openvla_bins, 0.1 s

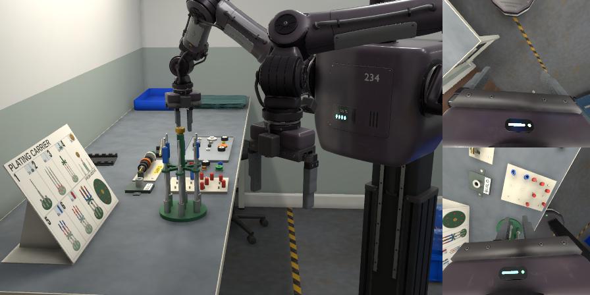R -123 -64 1765, 2 96 27, 95 -10 30, 26. L 107 80 948, 2 96 28, 70 19 -69, 110. Base. Camera 659, -1 -96 -28

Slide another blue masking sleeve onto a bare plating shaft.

131 139 144 128 133 129 60 128 128 128 128 128 128 255 128 128 128
